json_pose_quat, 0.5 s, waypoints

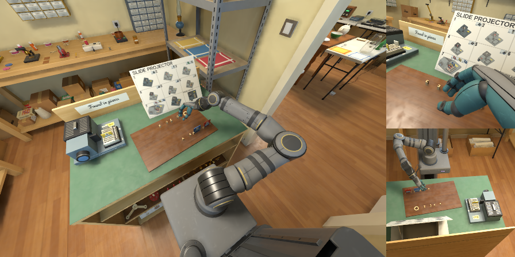R 445 -72 133, -1 57 -82, 100 6 3, 19, tips 13 24 105, 20 55 106, 6 55 106. Base. Camera 4 120 640, 53 -31 -79, -51 -86 0
{"arm": {"position": [0.445, -0.072, 0.133], "rotation": [0.208, -0.651, -0.697, -0.217], "gripper": 0.019, "thumb": [0.013, 0.024, 0.105], "index": [0.020, 0.055, 0.106], "middle": [0.006, 0.055, 0.106]}, "base": [0.000, 0.000, 0.000]}

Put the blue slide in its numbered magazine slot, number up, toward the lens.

{"arm": {"position": [0.400, -0.180, 0.117], "rotation": [0.222, -0.643, -0.703, -0.207], "gripper": 0.018}}
